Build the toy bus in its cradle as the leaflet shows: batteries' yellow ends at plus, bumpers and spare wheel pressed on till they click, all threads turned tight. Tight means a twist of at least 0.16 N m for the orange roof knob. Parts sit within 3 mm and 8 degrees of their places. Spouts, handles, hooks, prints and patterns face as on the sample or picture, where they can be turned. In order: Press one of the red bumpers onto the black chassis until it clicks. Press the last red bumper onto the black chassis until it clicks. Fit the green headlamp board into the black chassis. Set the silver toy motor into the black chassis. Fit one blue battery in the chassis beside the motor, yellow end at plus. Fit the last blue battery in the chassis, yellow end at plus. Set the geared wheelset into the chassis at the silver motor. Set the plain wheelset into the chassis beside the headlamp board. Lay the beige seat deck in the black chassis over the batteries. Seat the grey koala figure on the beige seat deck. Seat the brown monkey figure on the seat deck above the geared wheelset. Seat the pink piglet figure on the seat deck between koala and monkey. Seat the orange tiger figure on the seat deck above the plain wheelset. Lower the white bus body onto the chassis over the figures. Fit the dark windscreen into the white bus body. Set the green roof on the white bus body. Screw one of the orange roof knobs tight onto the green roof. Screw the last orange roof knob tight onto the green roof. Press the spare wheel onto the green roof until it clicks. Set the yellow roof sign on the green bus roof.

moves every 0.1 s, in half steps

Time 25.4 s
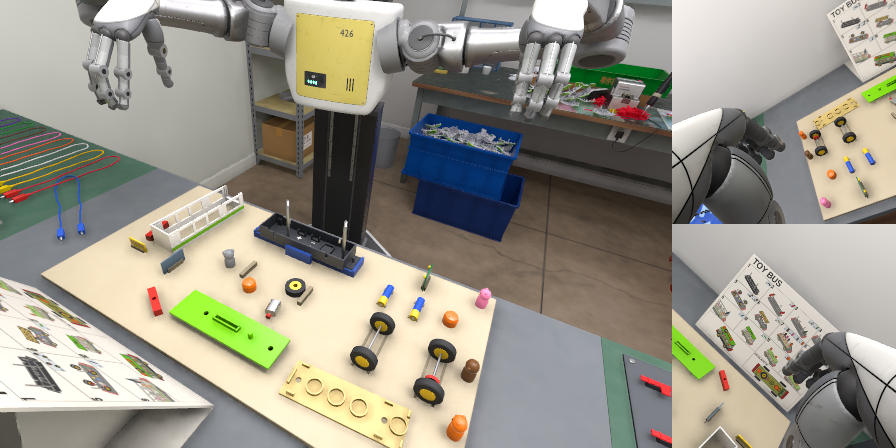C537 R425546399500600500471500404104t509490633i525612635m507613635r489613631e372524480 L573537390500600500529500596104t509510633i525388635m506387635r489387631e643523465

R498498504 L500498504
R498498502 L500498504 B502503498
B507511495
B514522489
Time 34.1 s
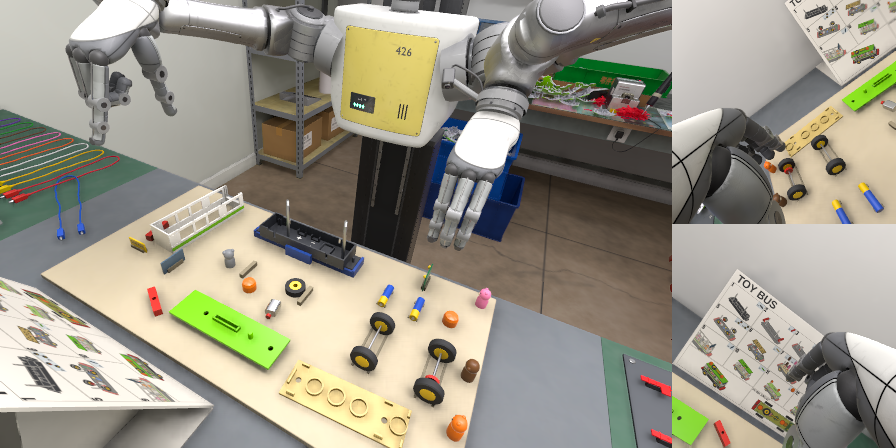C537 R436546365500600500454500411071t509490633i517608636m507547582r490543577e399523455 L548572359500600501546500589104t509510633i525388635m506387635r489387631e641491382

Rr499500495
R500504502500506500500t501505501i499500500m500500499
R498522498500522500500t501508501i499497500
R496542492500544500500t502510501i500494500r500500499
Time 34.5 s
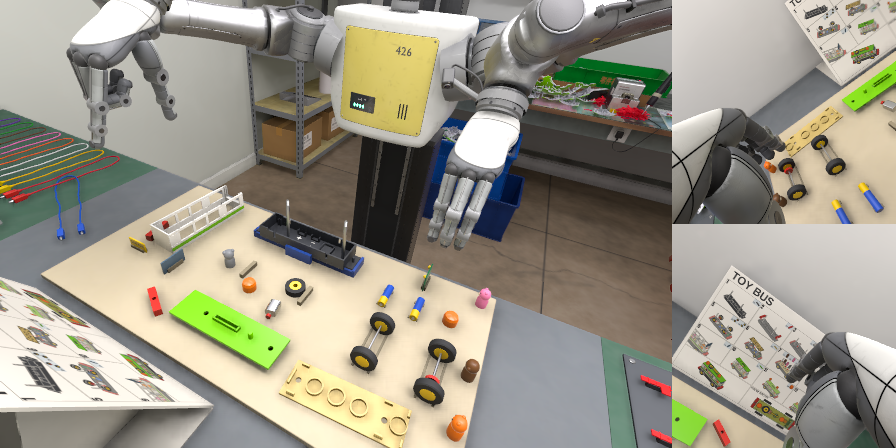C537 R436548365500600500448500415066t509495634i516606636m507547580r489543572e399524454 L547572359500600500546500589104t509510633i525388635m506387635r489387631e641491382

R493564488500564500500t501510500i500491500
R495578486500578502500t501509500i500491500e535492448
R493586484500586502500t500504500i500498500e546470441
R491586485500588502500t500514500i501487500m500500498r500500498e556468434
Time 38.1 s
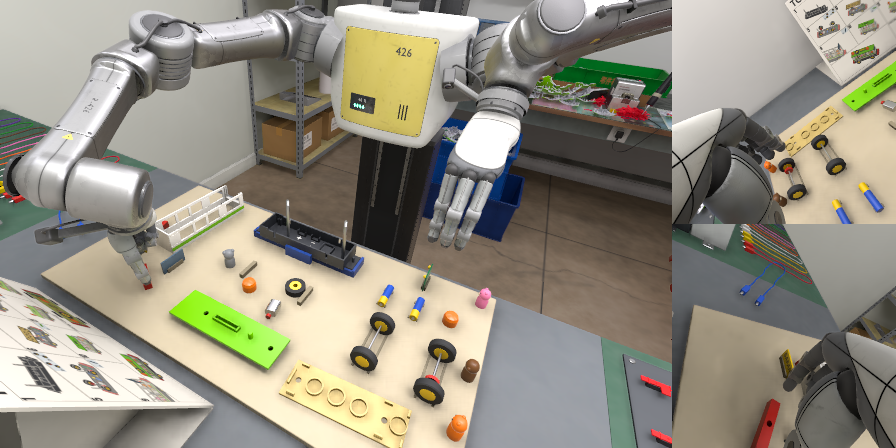C537 R419614367502600501452500588044t512509634i516592635m507547580r489543571e424536424 L548572359500600500546500589104t509510633i525388635m506387635r489387631e642491383

R498528504500500498500 L498498502
R498522502
R500512502
hold
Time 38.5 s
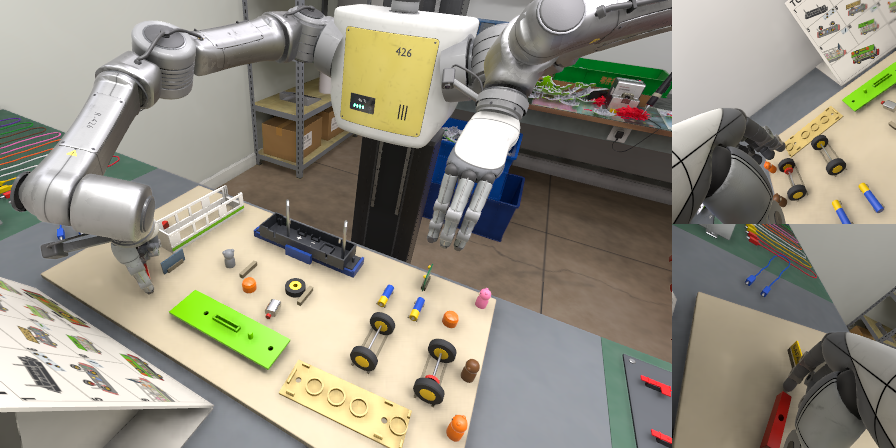C537 R419619367503600501452500588044t512509634i516592635m507547580r489543571e425540423 L547572359500600501546500589104t509510633i525388635m506387635r489387631e642491383

hold
hold
Rt500501500i500497500
Rt501504500i500494500
hold
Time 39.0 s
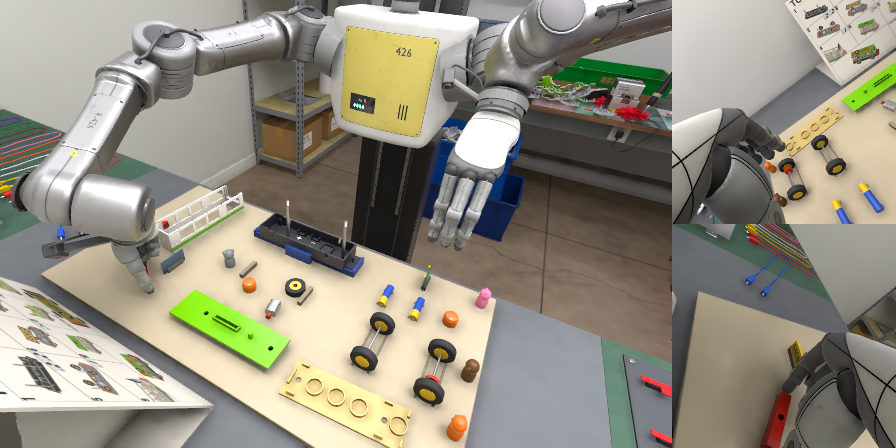C537 R419619367502600501452500588040t512512634i516588635m507547580r489543571e425540423 L548572359500600501546500589104t509510633i525388635m506387635r489387631e642491383

Rt501504500i500495500
Rt501503500i500495500
Ri500495500
Rt500502500i500497500
Rt500510500i501490499m500500497r500500498
Rt501518498i502483497r500500497
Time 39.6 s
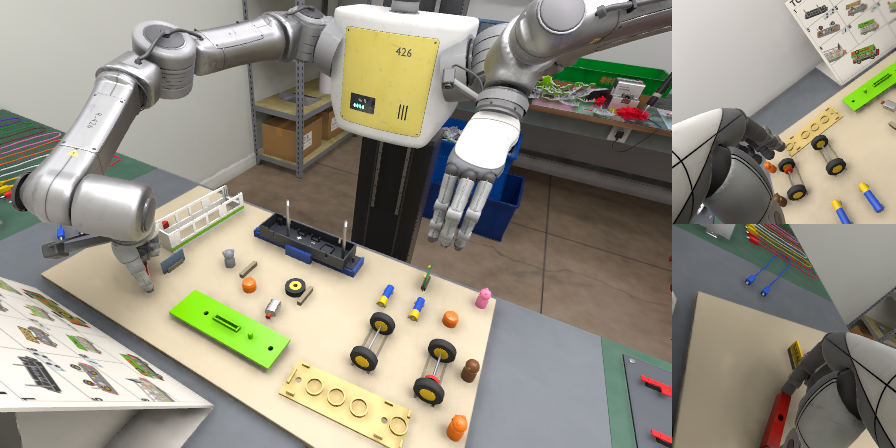C537 R419619367502600501452500588035t513514634i517584635m507547579r489543570e425540423 L548572359500600501546500589104t509510633i525388635m506387635r489387631e642491383

Rt501520498i502481497m500500496r500500497
Rt501521497i501480497m500500497r500500497
Rt501521497m500500497r500500497
Rt501521497m500500497r500500497
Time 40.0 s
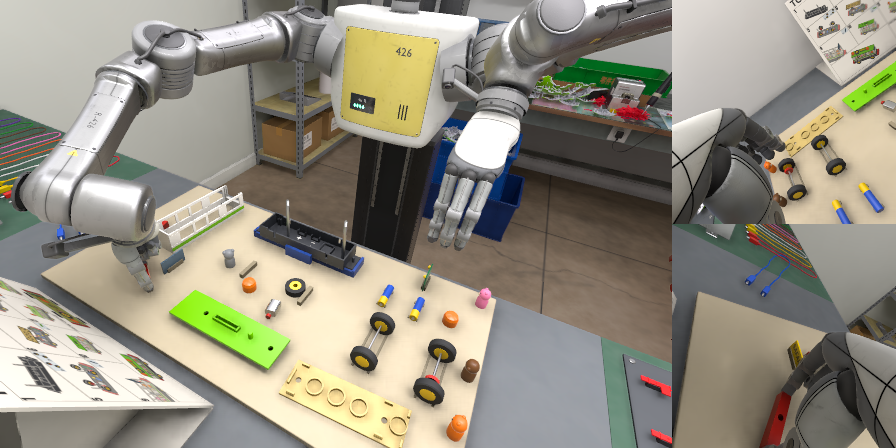C537 R419619367502600501452500588034t513515634i516583636m507547574r489544566e425540423 L548572359500600501546500589104t509510633i525388635m506387635r489387631e642491383

Rt501521497i502480496m500500497r500501497
Rt501521497m500500497r500501497
R500494504t501521497m500500497r500501497
R500474504t501521497m500500497r500501497
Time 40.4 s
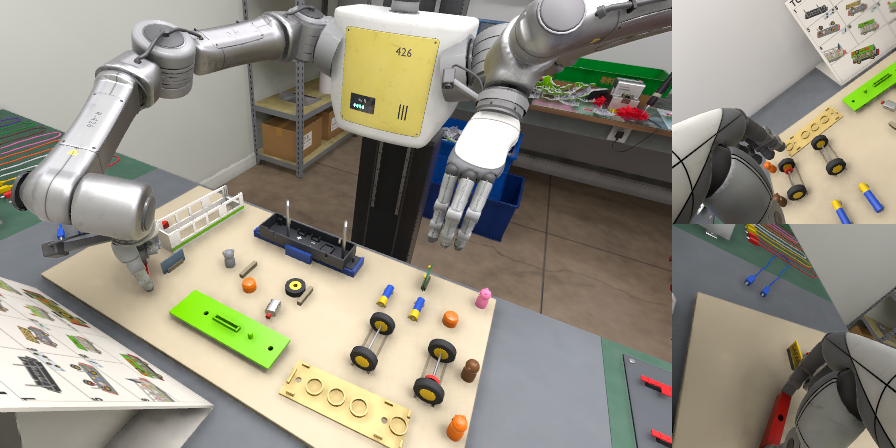C537 R419618367502600501452500588034t513515634i516583635m507547571r489545563e425539423 L548572359500600501546500589104t509510633i525388635m506387635r489387631e642491383

R504450508498504500500t501521496m500501497
R526432524498516500500t501521496r500501499e490448507
R549428543500530500500t501521497r500501499e491428513
R572450564500544500500t501521497e487436517
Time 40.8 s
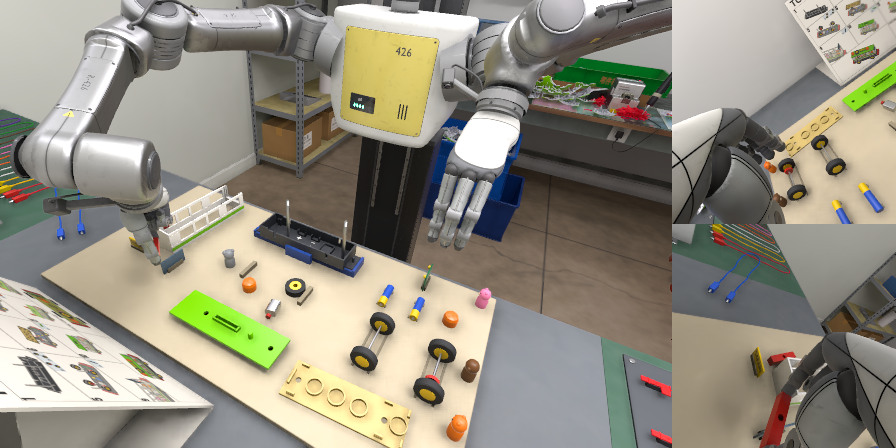C537 R427604373502600499467501594035t513515634i516583635m507548568r489546560e422528426 L548572359500600501546500589104t509510633i525388635m506387635r489387631e642491383

R589478577502554500500t501521497e478466525
R593494580502558500500t501521497
R593498580502560498500t501521497i503480496
R595498582502560498500t500521497
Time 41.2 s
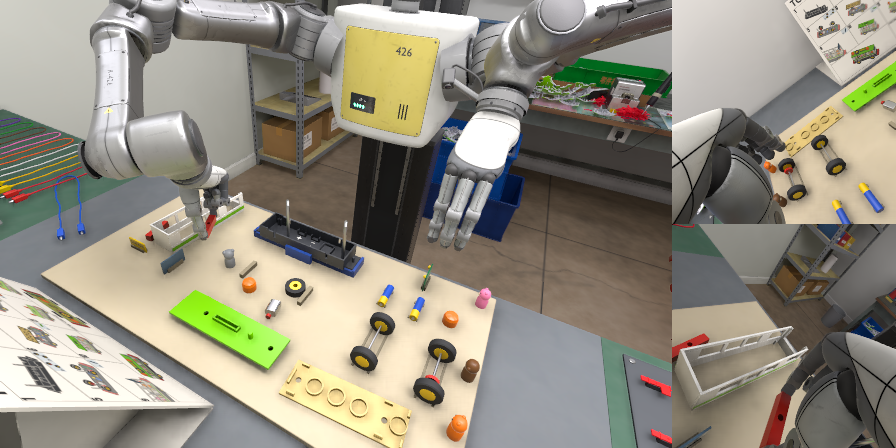C537 R447603390500600498509502600035t513515634i517583635m507548568r489546560e415522433 L547572359500600501546500589104t509510633i525388635m506387635r489387631e641491382

R595496582502558498500t500521497
R591496579502556498500t500521497
R580500569502550498500t500521497
R557512549502536498500t500521497
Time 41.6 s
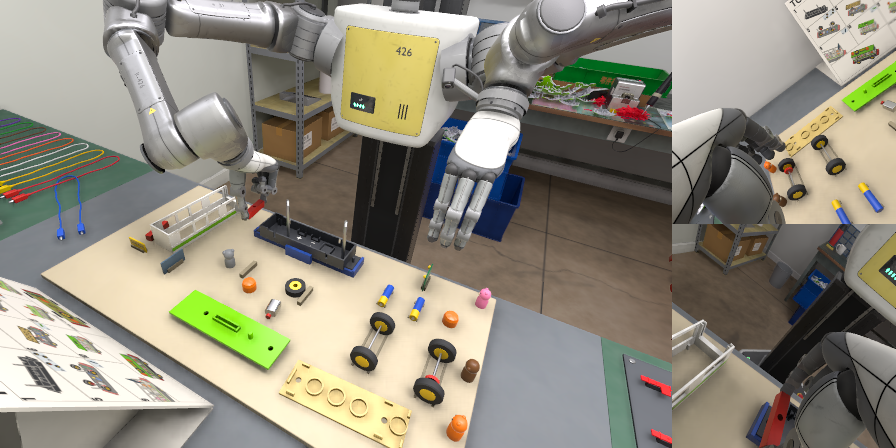C537 R465603405498600499545502589035t513515634i517583635m507548568r489546560e408523440 L548572359500600501546500589104t509510633i525388635m506387635r489387631e641491382

R530524528502520496500t500521497
R513520513502508496500t500521497
Rt500521497
Rt500521497
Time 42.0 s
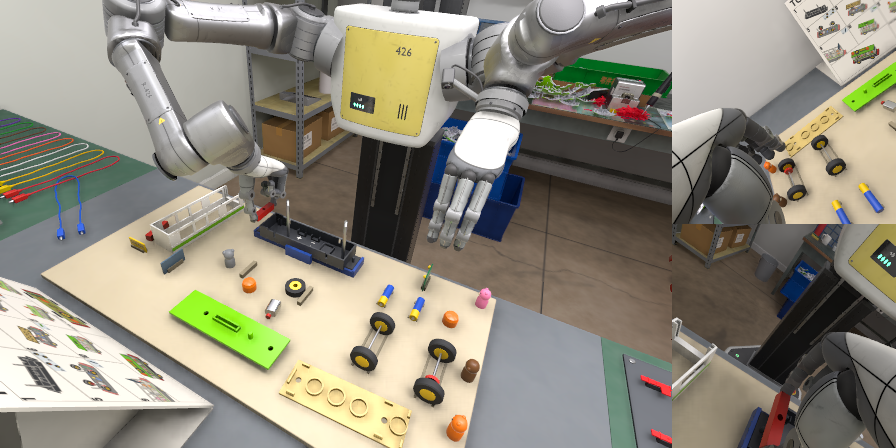C537 R468606407499600500550501586035t513515634i517583635m507548568r489546560e407525441 L547572359500600501546500589104t509510633i525388635m506387635r489387631e641491382

Rt500521497
Rt500521497
R500502500504500496500t500521497
R500508500506498494500t500521497
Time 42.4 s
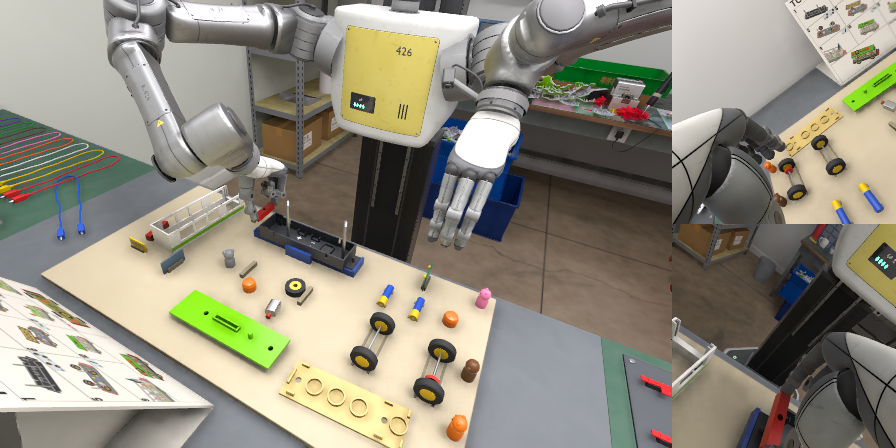C537 R468607407502600502550498587035t513515634i517583635m507548568r489546560e407526441 L548572359500600500546500589104t509510633i525388635m506387635r489387631e641491382

R498514500t500521497
R500516502t500521497
R500516504t500521497
R500516502t500521497
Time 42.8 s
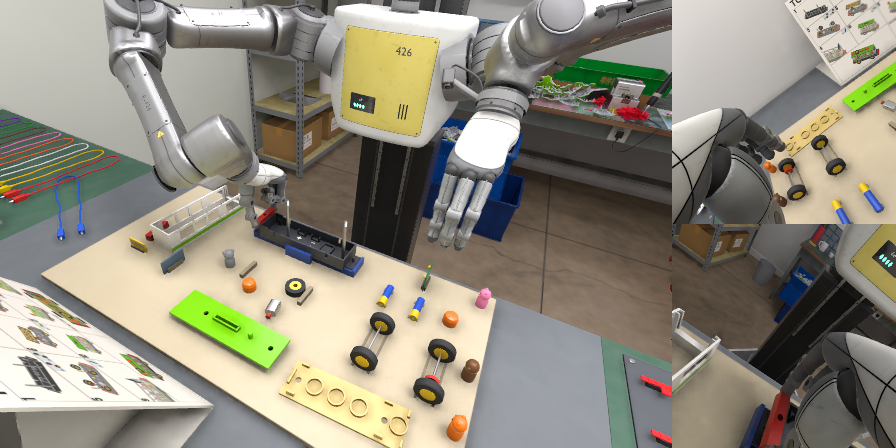C537 R468610407502600502549497587035t513515634i517583635m507548568r489546560e407529440 L548572359500600501546500589104t509510633i525388635m506387635r489387631e641491382

R500516502t500521497
R500512502t501521497
R498510502t501521497
R498508502t501521497
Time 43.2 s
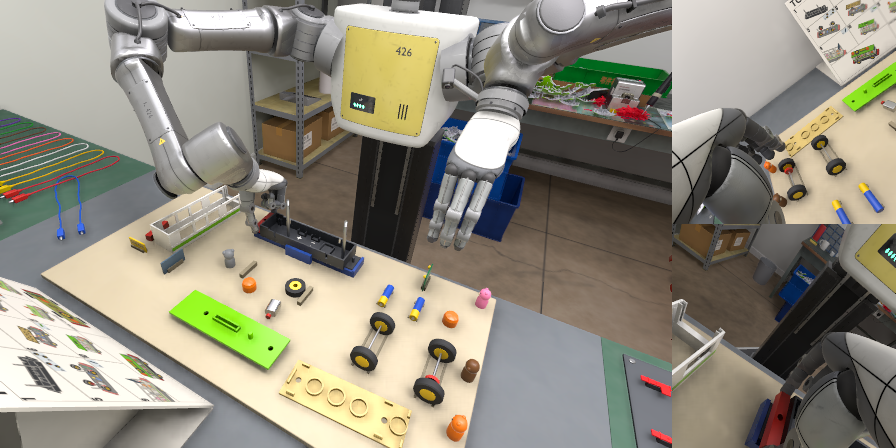C537 R468613407502600502549497587035t513515634i517583635m507548568r489546560e408531440 L547572359500600501546500589104t509510633i525388635m506387635r489387631e641491382

Rt501521497
Rt501521497
Rt501521497
Rt501521497
Rt501516498i501485497
Rt500505500i500495500
Rt500499500i500501500
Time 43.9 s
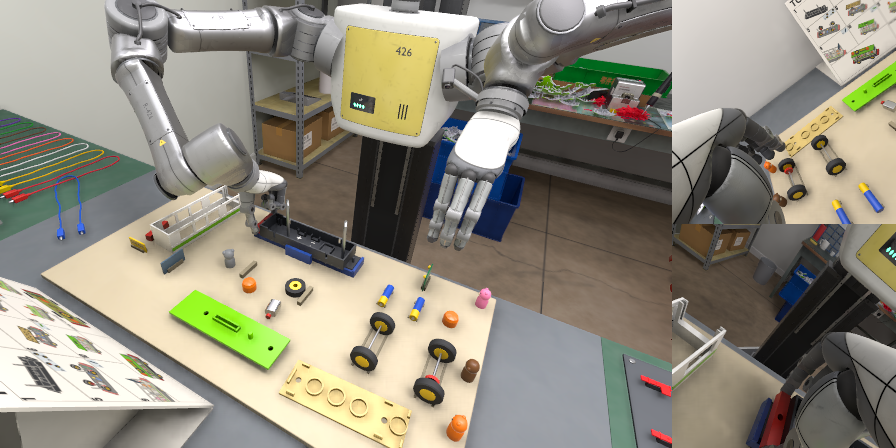C537 R468614407502600502549497587035t513515634i517583635m507548568r489546560e408531440 L547572359500600501546500589104t509510633i525388635m506387635r489387631e641491382

hold
hold
Rt500499500i500501500
Rt499497500i500503500
Rt499495500i500507500m500499503r500499503
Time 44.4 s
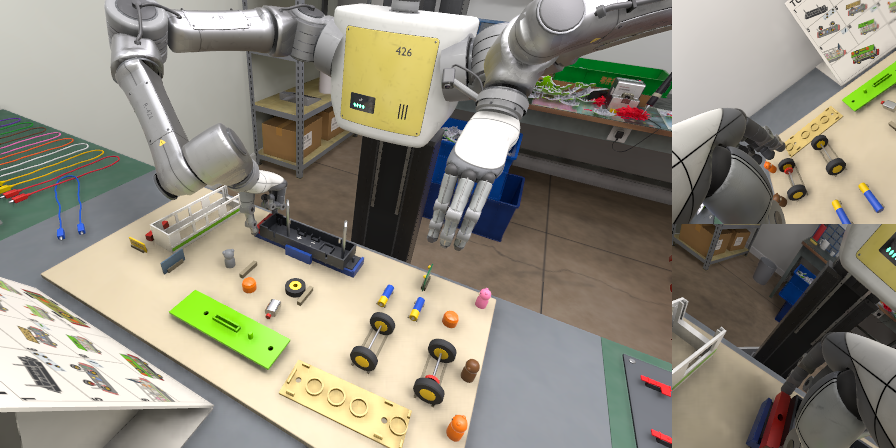C537 R468614407502600502549497587039t512512634i517586636m507548568r489546560e408531440 L547572359500600501546500589104t509510633i525388635m506387635r489387631e641491382

Rt500497500m500499507r500498506
Rt500499500i500503500m500498508r500498508
Rt500501500i499500500m500500507r500498507
Rm500500505r500499505
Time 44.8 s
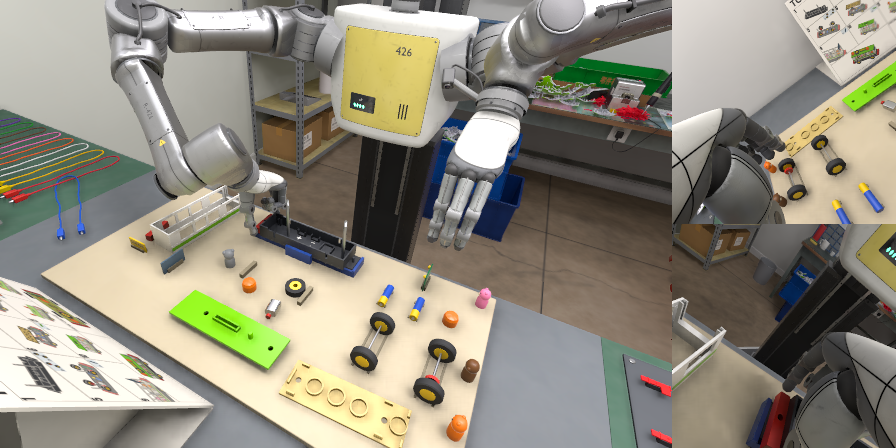C537 R468614407502600502549497587044t512509634i517592636m507546577r489544568e408531440 L547572359500600501546500589104t509510633i525388635m506387635r489387631e641491382

Rt500501500
Rm500500502
R500496504
R500488504
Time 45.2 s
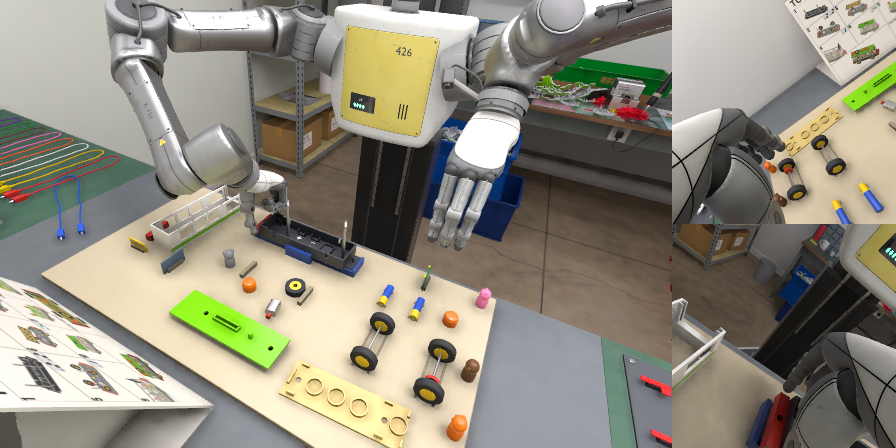C537 R468613407502600502549497587043t512510634i516591636m507547580r489543571e408531440 L547572359500600501546500589104t509510633i525388635m506387635r489387631e641491382

R500478502
R500472502
R500474502
R500484502
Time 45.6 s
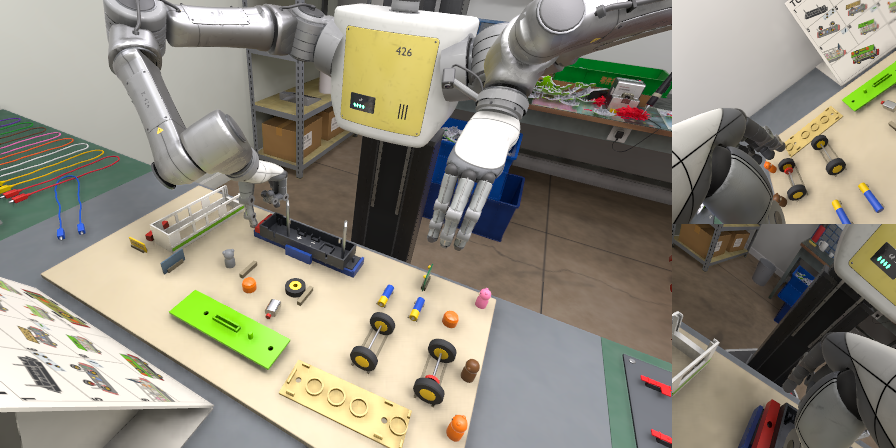C537 R468609407502600502549497587043t512510634i516591636m507547580r489543571e407528441 L548572359500600501546500589104t509510633i525388635m506387635r489387631e641491382

hold
hold
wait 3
R500500500
hold
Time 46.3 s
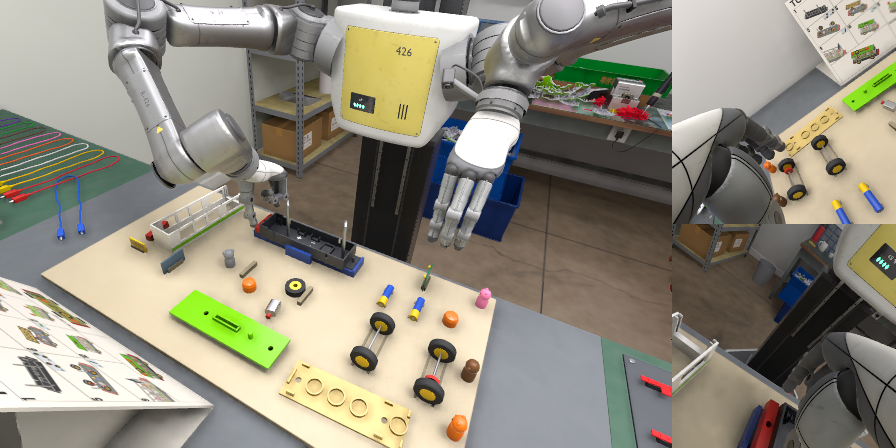C537 R468608406502600502549497587043t512510634i516591636m507547580r489543571e407528441 L547572359500600501546500589104t509510633i525388635m506387635r489387631e641491382

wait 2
R498496504t500502500i500497500
R498496504498498502500t500503500i500495500
R500496504
R500496506t500503500i500495500
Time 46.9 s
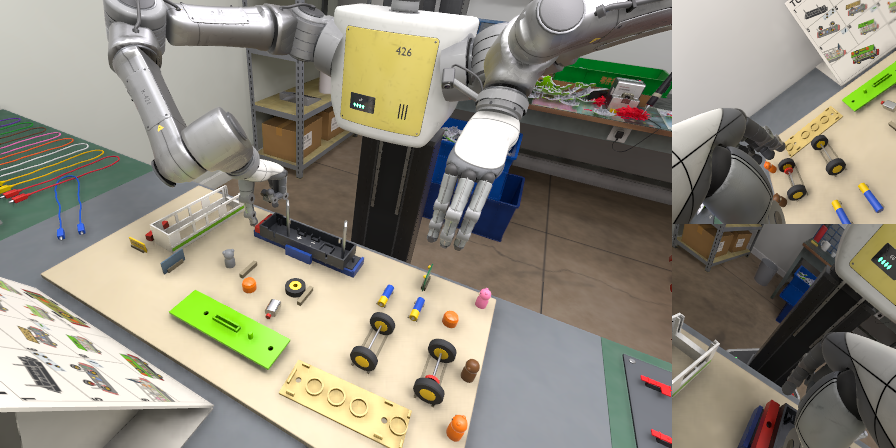C537 R468608407501600502549498587039t512512634i516587636m507547580r489543571e407528441 L547572359500600501546500589104t509510633i525388635m506387635r489387631e641491382

R500494506498498500500i500495500
R498494504t500503500i500495500
R498494504498498502500i500495500
Rt500502500i500494500
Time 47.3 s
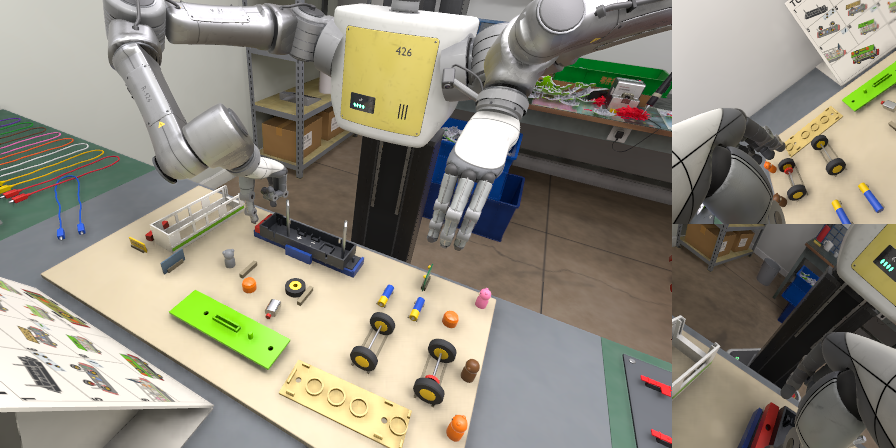C537 R468607407501600500547499588033t513515634i516581636m507547580r489543571e407526441 L547572359500600501546500589104t509510633i525388635m506387635r489387631e641491382

R500498504t500503500i500494500
R500498504500498500500t501503500i500494500
R500500504t501504500i500494500
Rt501504500i500494500
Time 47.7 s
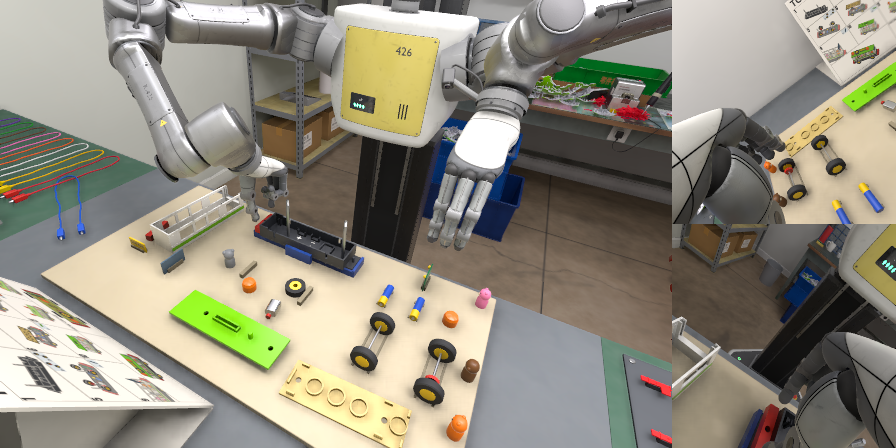C537 R468607408500600500547500589026t513518634i516574636m507547580r489543571e407526441 L547572359500600501546500589104t509510633i525388635m506387635r489387631e641491382

R498502502t501504500i500494500
R498502502t501505500i501494500
R500502504t501505500i501494500
R500502504t501504500i501494500
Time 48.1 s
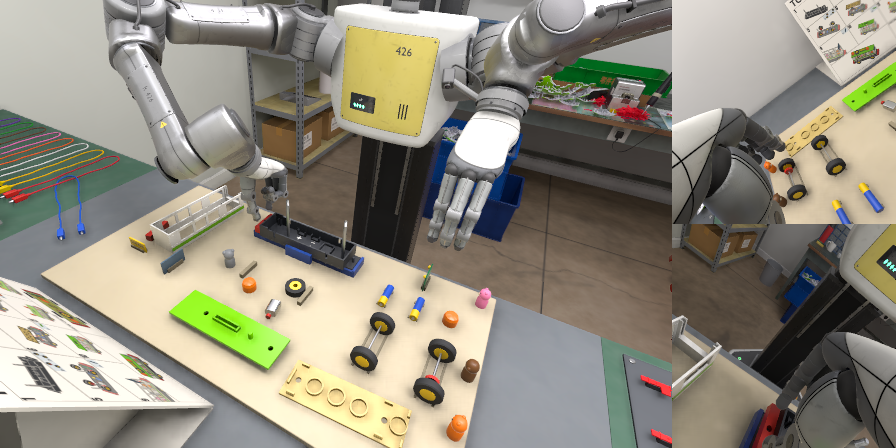C537 R468607408500600500547500589017t514524634i517567636m507547580r489543571e407527441 L547572359500600501546500589104t509510633i525388635m506387635r489387631e641491382

R500502502t501504500i500494500
R500504502t501504500i500494499
R500508502t501504500i501494499
R498510502t501504500i501494500
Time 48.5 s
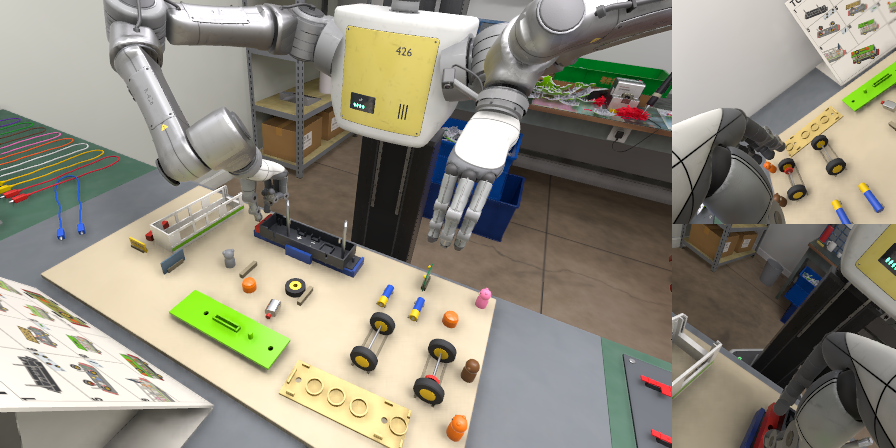C537 R468609408500600500547500589008t515529634i518559635m507547580r489543571e407527441 L548572359500600501546500589104t509510633i525388635m506387635r489387631e641491382

R498512502t501505500
R500512504498500500500t501505500
R500512504t501504500
R500512502t501504501
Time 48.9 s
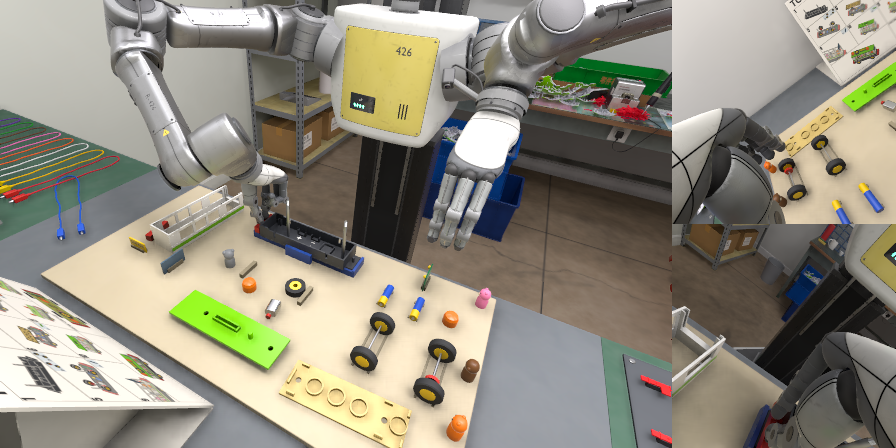C537 R468611408500600500546500589001t516533634i518555636m507547580r489543571e407529441 L547572359500600500546500589104t509510633i525388635m506387635r489387631e641491382

R500516502t501505500
R500522502t501506500
R498528502t501507500
R498532504
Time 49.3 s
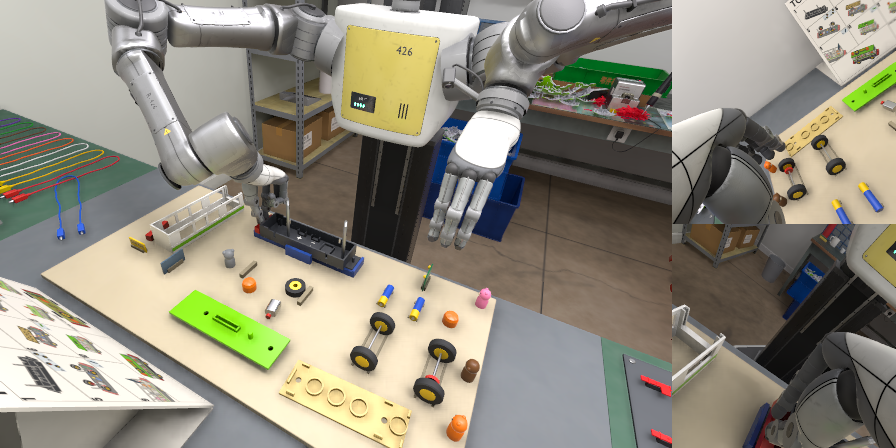C537 R468611407499600498547502588000t516536635i518556636m507547580r489543571e407529440 L548572360500600500546500589104t509510633i525388635m506387635r489387631e641490382

Rt501507500
Rt502508499
R498522506t502509499
R498508506t501510497i501493498m500500499
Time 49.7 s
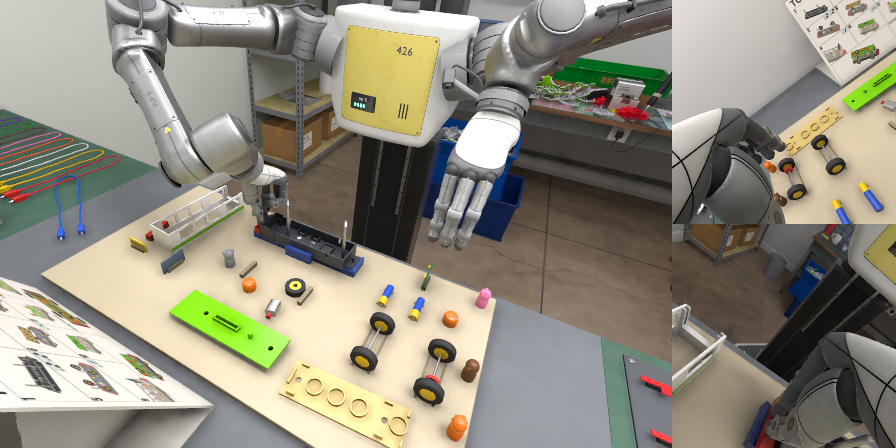C537 R468611407499600497547503588000t516538636i518555636m507547580r489543571e407528440 L548572359500600501546500589104t509510633i525388635m506387635r489387631e641491382

R500492508t502517494i502487495m500500497r500500497
R500476508t503521492i503483493m500500496
R500464504t502519493r500500497
R500468504t502518493m500500497r500500497
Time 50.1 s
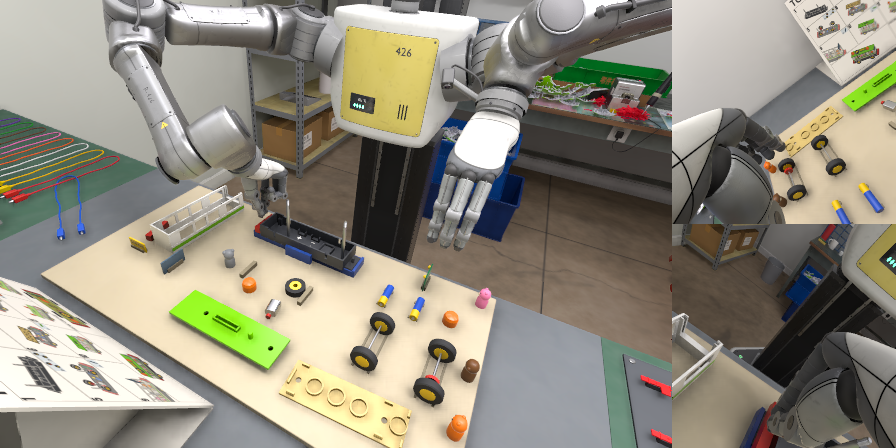C537 R468607408500600499546501589000t517543634i518553635m507547576r489543568e407527441 L547572359500600501546500589104t509510633i525388635m506387635r489387631e641491383

R500482502t502518493m500500497r500500497
Rt502516494i503485494m500500497r500500497
R498498502t502513496i502489496m500500497r500501497
Rt501504499i501499500m500500497r500501497
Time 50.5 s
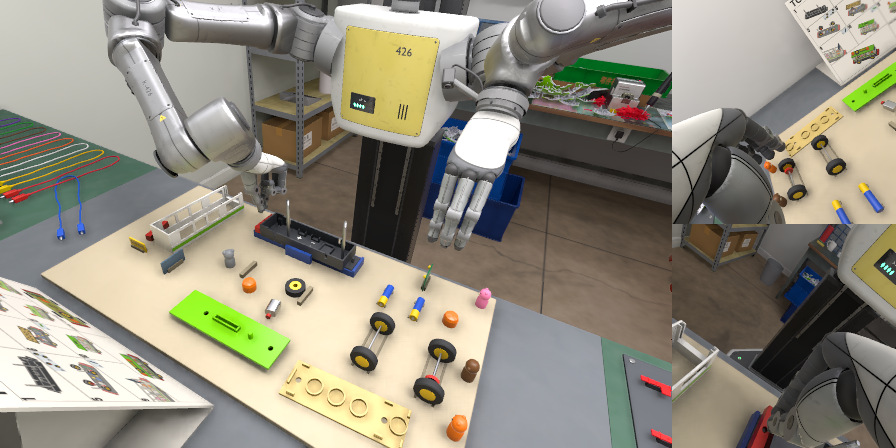C537 R468605408500600500547500589000t517542634i518553635m507547573r489543564e407526442 L547572359500600501546500589104t509510633i525388635m506387635r489387631e641491382

Rt500502499i500501500m500501498r500502499
Ri500501500m500500502r500500502
Rm500500504r500500504
Rm500500505r500499504
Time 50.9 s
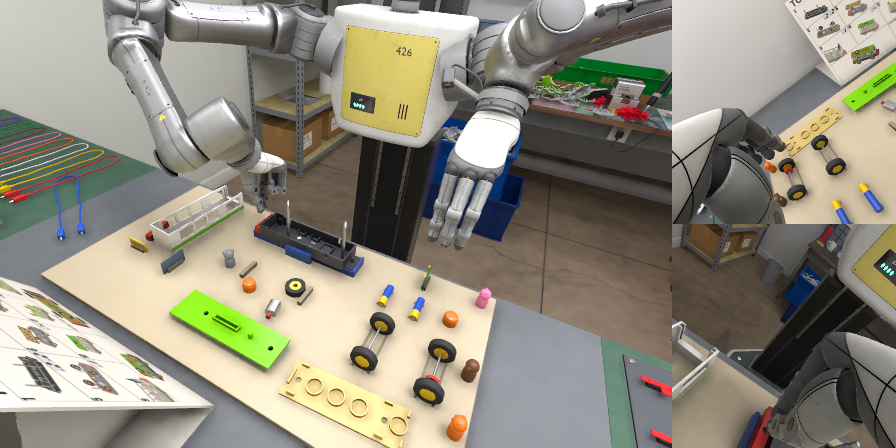C537 R468605408500600500547500589000t517540635i519553635m507547573r489544565e407525442 L548572359500600501546500589104t509510633i525388635m506387635r489387631e641491382

Rt501505499i500501500m500500503r500500503
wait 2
Rt501504498
Ri500502500m500500501r500500501
hold
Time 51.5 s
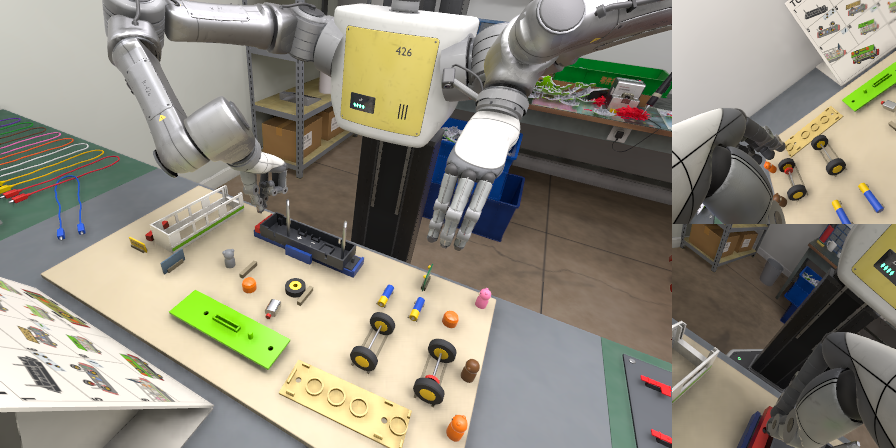C537 R468605408500600500547500589000t517540634i519553635m507547577r489544568e407525442 L547572359500600501546500589104t509510633i525388635m506387635r489387631e641491382

Rt501505499i500500499m500500499r500499500
R490498501500498500500t501502499i500504501m500500499
R474496500498496498500t498489500i498518503m500500501r500500501
R452496497498496494500t496474500i498534503m500500504r500500503
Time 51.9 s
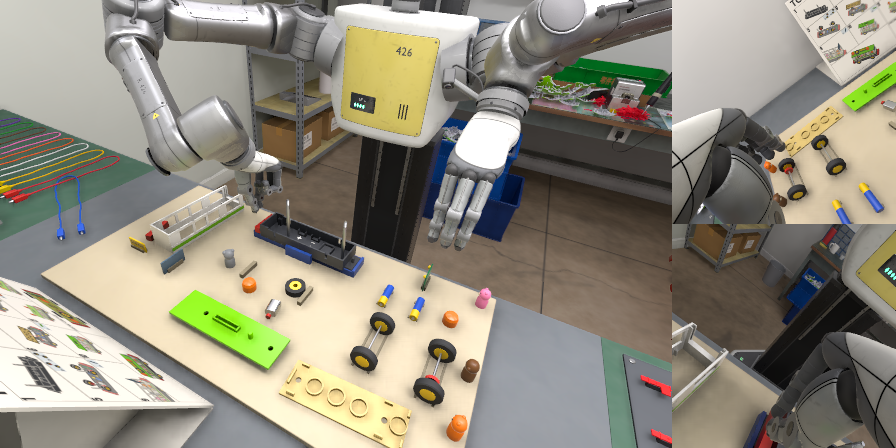C537 R464604407501600499545500589002t516535634i518560637m507547577r489544569e406525443 L548572359500600501546500589104t509510633i525388635m506387635r489387631e641491382

R432494496498496492500t495471500i497535501m500500504
R418492495496494492500t497480499i499528498
R411494493496492492500t499492499
R409494492495492490500i500504498
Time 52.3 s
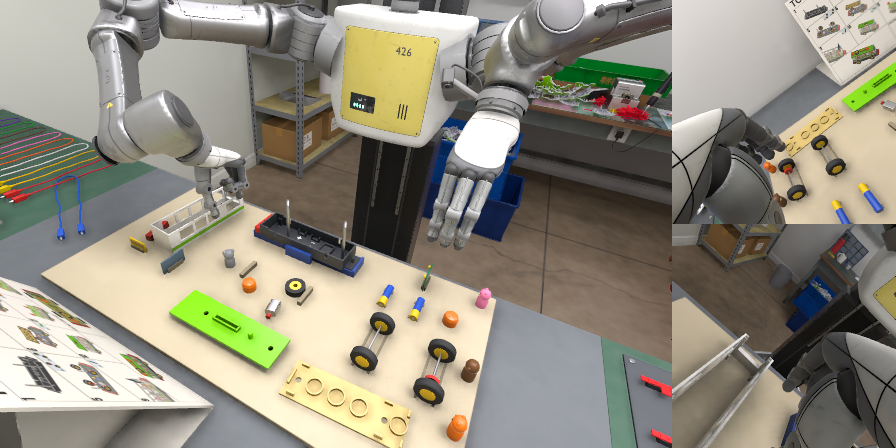C537 R446603405509600497541500591043t512511634i517593636m507547580r489544571e400526451 L547572359500600500546500589104t509510633i525388635m506387635r489387631e641491382

R405492492495492490500
R403492492497492490500e489500521
R403494492497492490500t500501500
R409500490496492492500i500499500
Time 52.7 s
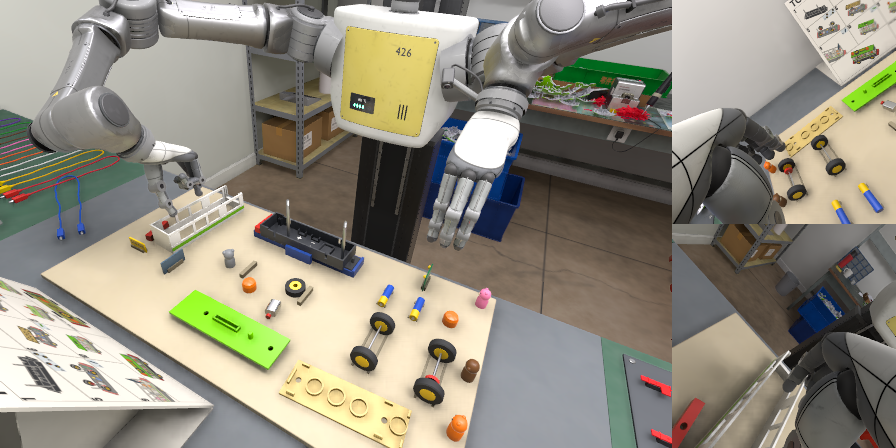C537 R426602403518598495535499594042t512511634i516591636m507547580r489544571e397526458 L547572359500600500546500589104t509510633i525388635m506387635r489387631e641491383

R413510491496492492500
R427522492498494494500
R446538495498494496500
R466544498
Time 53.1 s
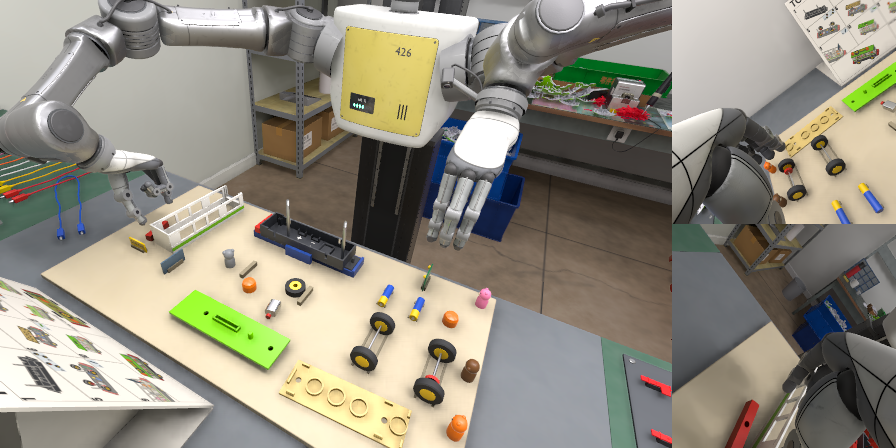C537 R411608401523597494531499595041t512511634i516591636m507547580r489544571e396531458 L547572359500600500546500589104t509510633i525388635m506387635r489387631e641491383

R486540499
R498526500
R500510502500500500500
hold
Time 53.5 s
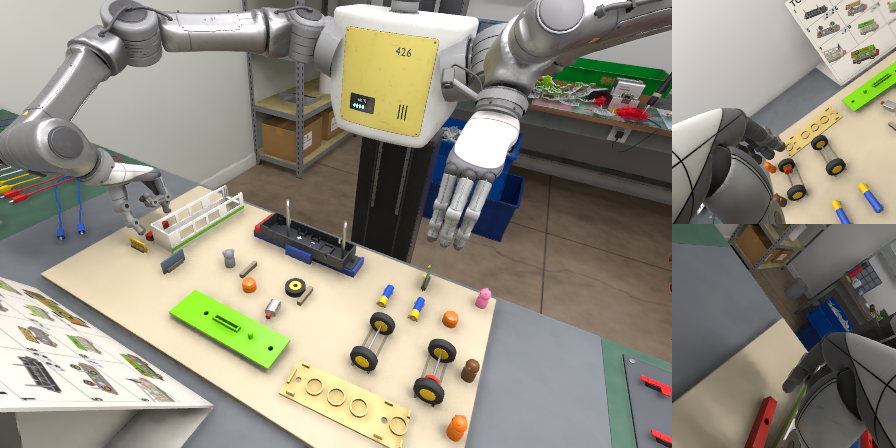C537 R410613401523597494530498595041t512511634i516591636m507547580r489544571e397535457 L547572359500600500546500589104t509510633i525388635m506387635r489387631e641491383

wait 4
R502498500
hold
R502498502
hold
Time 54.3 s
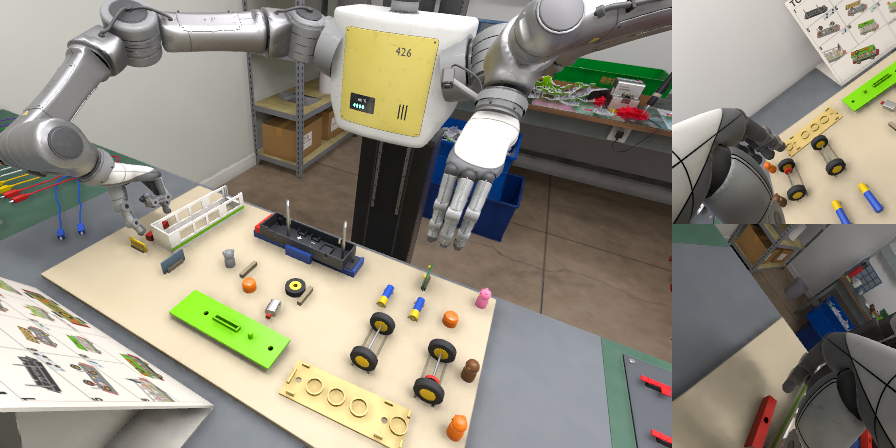C537 R410613401523597494531498595041t512511634i516591636m507547580r489544571e397535456 L547572359500600501546500589104t509510633i525388635m506387635r489387631e641491383

hold
R500512502
R500526502
R502528502
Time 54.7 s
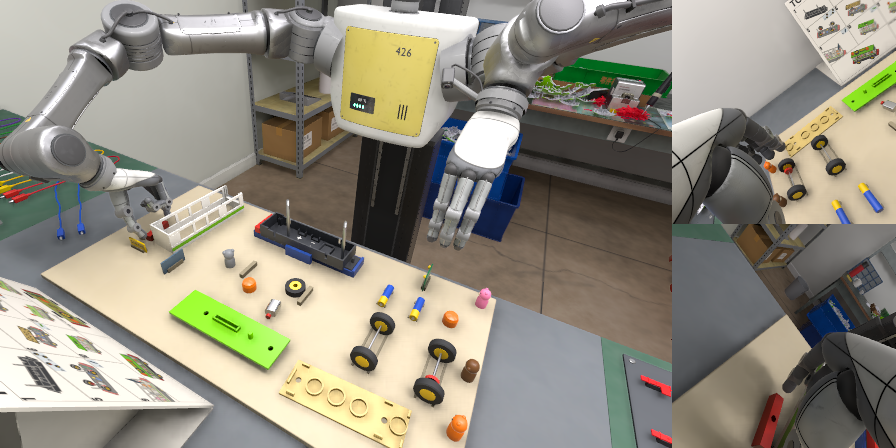C537 R410617401523597494531498595041t512511634i516591636m507547580r489544571e397536456 L547572359500600500546500589104t509510633i525388635m506387635r489387631e641491383

R502522502498498500500
R502512504
hold
hold
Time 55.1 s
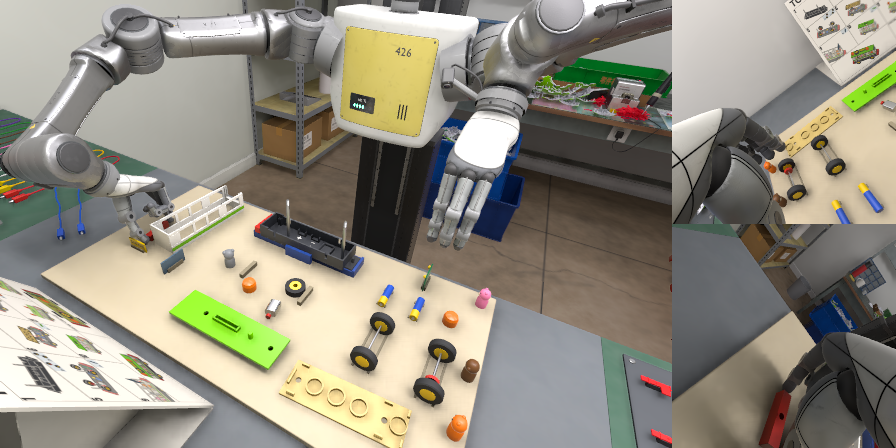C537 R410619401523597494530499595041t512511634i516591636m507547580r489544571e397538456 L547572359500600500546500589104t509510633i525388635m506387635r489387631e641491383

hold
Rt501502501i500498500
Rt501504501i500496500
R500498502
Rt500502500i499496500
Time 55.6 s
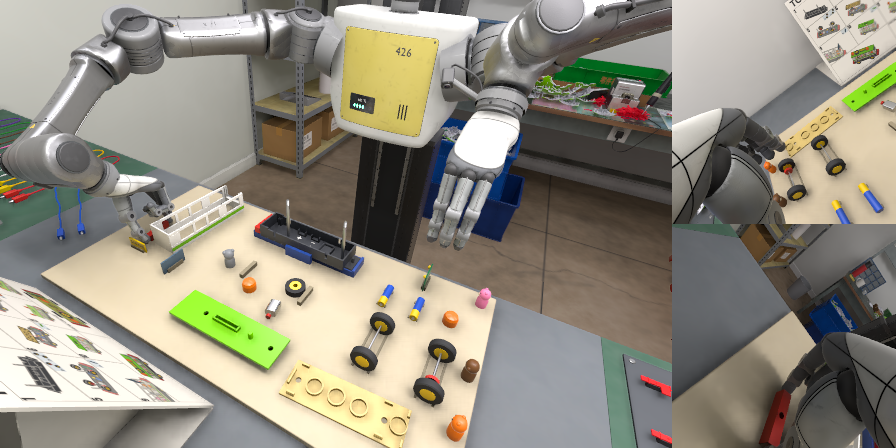C537 R410619401523597494530499595037t513514634i516588636m507547580r489544571e397538456 L547572359500600500546500589104t509510633i525388635m506387635r489387631e641491383

Ri500495500
Rt499497500i500499500
Rt500506499i501493499m500500499r500500499
Rt501515498i502486498m500500496r500500497
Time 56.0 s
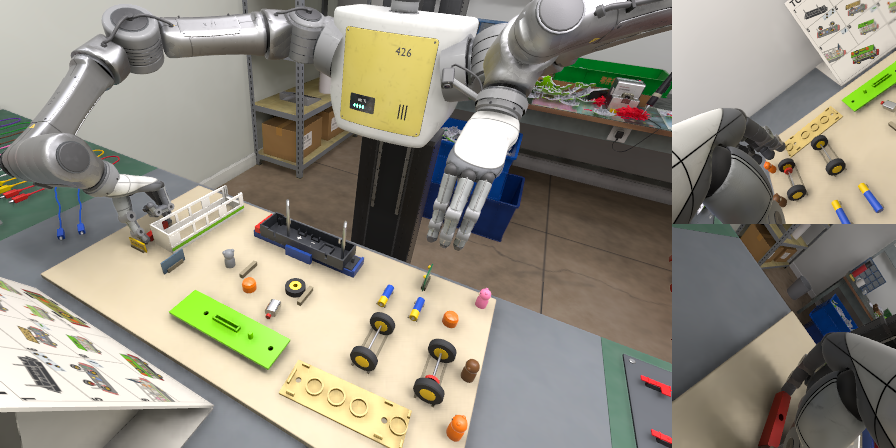C537 R410619401523597494530499595036t513514634i516584635m507547580r489544571e397538456 L547572359500600500546500589104t509510633i525388635m506387635r489387631e641491383

Rt501519497i502481496
Rt501518498m500500497r500500497
Rt501520497i501479496m500500497r500500497
Rt501521497m500500497r500500497
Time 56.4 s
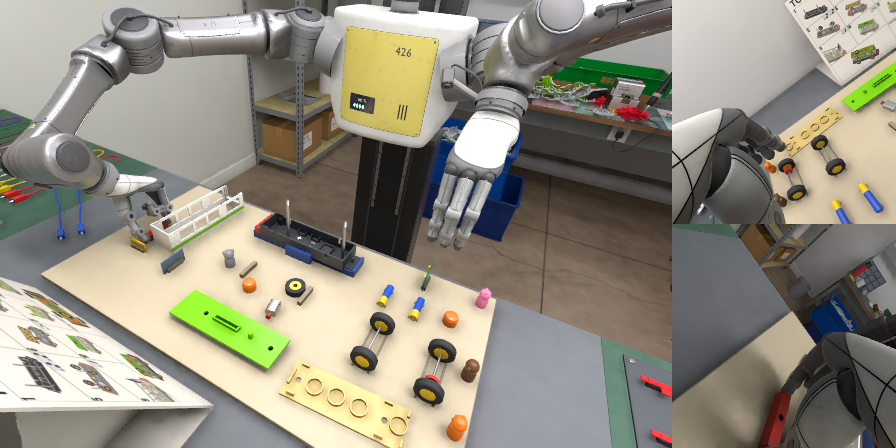C537 R410619401523597494530499595034t513515634i516583635m507547575r489544566e397538456 L547572359500600500546500589104t509510633i525388635m506387635r489387631e641491383

Rt502521497m500500497r500500497
Rt501521497m500500497r500501497
Rt501521497m500500497r500501497
R500486502t501521497m500500497r500501497
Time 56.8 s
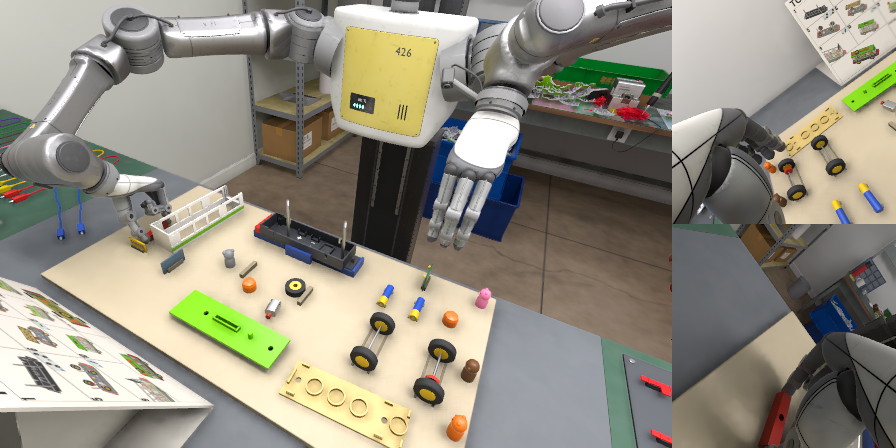C537 R410619401523597494530499595034t513515634i516583635m507547571r489545563e397538456 L547572359500600500546500589104t509510633i525388635m506387635r489387631e641491383

R500464502t501521497m500500497r500501498
R504436502t501521497m500501498
R508412502t501521497m500501498r500502499e500452504
R524400497500502500500t501521497m500501499e504444500
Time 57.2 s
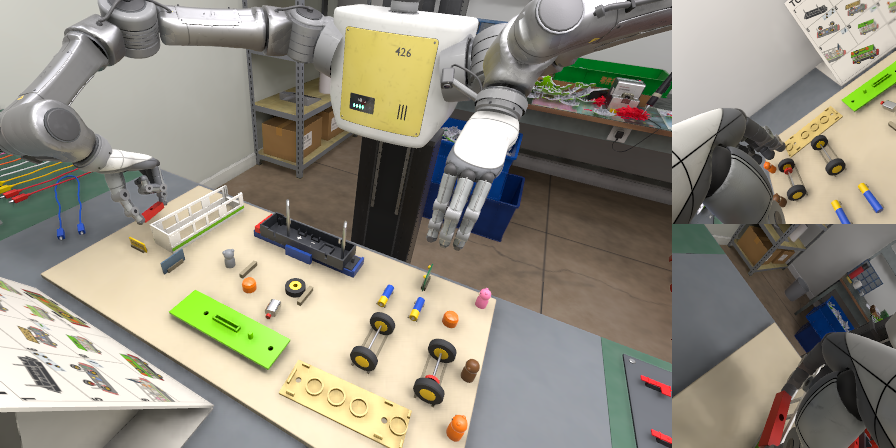C537 R411604401523597493530500595035t513515634i516583635m507548568r489546561e396531458 L547572359500600501546500589104t509510633i525388635m506387635r489387631e641491383

R550404493502504500500t501521497
R573426487502506500500t501521497
R595452484500506500500t501521497
R609472481500506498500t501521497
